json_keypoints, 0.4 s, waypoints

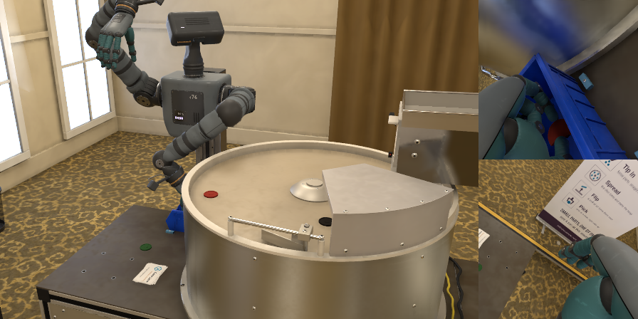R 382 -76 1378, 0 0 -100, 100 0 0, 96, tips 15 -12 123, 21 106 124, 4 106 125, -13 107 122, -28 104 102. L 375 138 887, -16 0 -99, -4 -100 1, 11, tips 18 -28 107, 18 -64 108, 6 -44 65, -10 -42 58, -22 -41 53. Camera 1571 684 1611, -88 -30 -37, -32 95 0
{"right": {"points": [382.1, -76.1, 1498.1, 323.9, -75.9, 1378.2, 439.8, -76.1, 1378.0], "thumb": [15.0, -12.0, 123.1], "index": [21.1, 105.6, 124.2], "middle": [3.9, 106.3, 125.3], "ring": [-12.5, 106.7, 121.6], "little": [-28.2, 104.3, 102.2]}, "left": {"points": [394.1, 137.8, 1005.3, 374.3, 122.2, 886.9, 375.6, 153.2, 886.7], "thumb": [17.6, -28.3, 107.0], "index": [17.6, -64.2, 107.6], "middle": [6.3, -44.3, 64.8], "ring": [-10.3, -41.6, 57.8], "little": [-21.7, -40.9, 52.8]}}

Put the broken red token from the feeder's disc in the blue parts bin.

{"right": {"points": [382.5, -76.1, 1497.5, 324.3, -76.0, 1377.6, 440.3, -76.1, 1377.4]}, "left": {"points": [393.8, 138.0, 983.3, 374.5, 127.6, 864.9, 375.4, 147.6, 864.7], "thumb": [17.6, -32.3, 104.0], "index": [18.5, -60.8, 106.3], "middle": [6.3, -43.2, 66.1], "ring": [-10.6, -41.8, 57.6], "little": [-21.7, -40.9, 51.8]}}
